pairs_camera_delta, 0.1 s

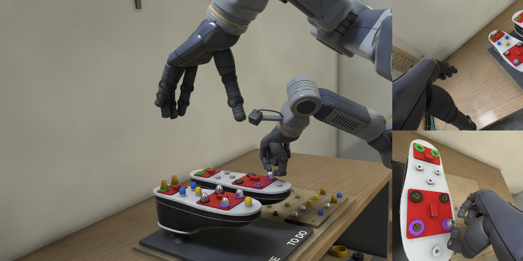R 192 111 1020, 7 98 21, -31 -18 93, 10, tips 18 29 106, 18 65 108, 6 43 74, -10 40 66, -21 39 59. L 16 -29 626, 6 98 20, 77 8 -64, 96, tips 15 12 123, 21 -106 124, 4 -106 125, -13 -107 122, -28 -104 102. Base. Camera 482, -6 -98 -20

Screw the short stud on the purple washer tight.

R: position x=-22 y=+3 z=-7 rotation rx=+0.0 ry=-0.1 rz=-0.1 grip=-1 thumb thumb_x=-1 thumb_y=+0 thumb_z=+0 index index_x=+0 index_y=+0 index_z=+0 middle middle_x=+0 middle_y=+0 middle_z=+0 ring ring_x=+0 ring_y=-1 ring_z=+0 little little_x=+0 little_y=+0 little_z=-1 | L: position x=-1 y=+1 z=+1 rotation rx=-0.1 ry=+0.0 rz=-0.1 | base forward=+0 left=+0 turn_left=-0.1
